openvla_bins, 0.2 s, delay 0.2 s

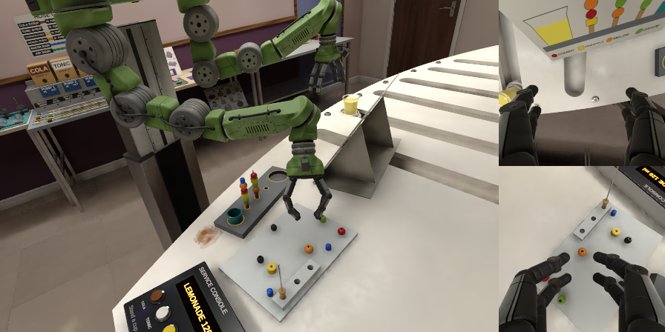R 146 120 718, 6 100 -1, -99 6 14, 34, tips 19 -25 146, 18 25 146, -18 25 147, -18 -25 147. L 304 -317 1103, 14 84 52, -78 42 -47, 126, tips 18 74 147, 18 -74 147, -18 -74 147, -18 74 147. Base. Camera 595, -14 -84 -52

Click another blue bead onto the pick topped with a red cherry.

138 142 123 128 124 125 69 128 128 128 128 128 128 128 128 128 128 128 128 128 128 128 128 128 128 255 128 128 128 128 128 128 128 128 128 128 128 128 128 128 128
